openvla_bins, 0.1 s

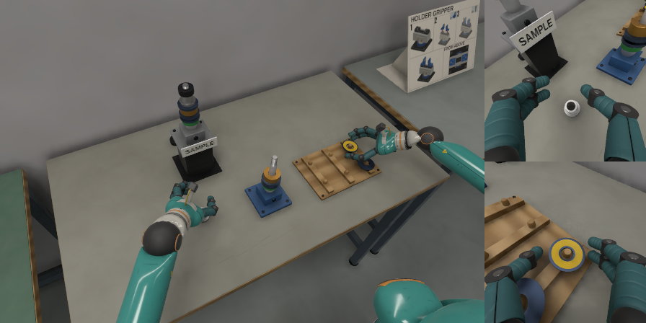R 380 -55 1067, -75 6 66, 35 -81 47, 67, tips 0 -43 145, 12 41 146, -12 42 147. L -114 88 816, 17 -27 95, 90 43 -4, 46, tips 0 32 145, 12 -31 146, -12 -31 147. Base. Camera 824, 3 -62 -78

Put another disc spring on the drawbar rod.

128 128 128 128 128 128 101 128 134 128 128 122 128 128 122 128 128 128 128 128 128 128 93 128 128 128 128 128 128 128 128 128 128 128 128
